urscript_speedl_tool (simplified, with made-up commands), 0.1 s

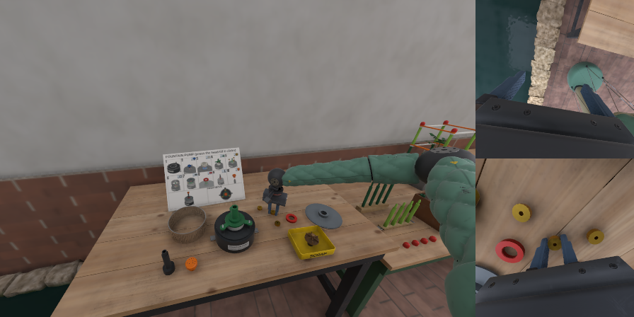R 183 625 652, 0 100 0, -92 0 40, 24. L -633 298 105, 0 100 0, 98 0 21, 110. Base. Camera 640, 0 44 90, 100 0 0

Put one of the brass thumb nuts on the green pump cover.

right: speedl(in_tool([0.013, 0.016, -0.102, 0.01, 0.00, -0.13]), a=5)
right: rq_move(255)
left: speedl(in_tool([0.000, 0.000, 0.000, 0.00, 0.00, 0.00]), a=5)
left: rq_move(0)
set_base([0.000, 0.000, 0.00])
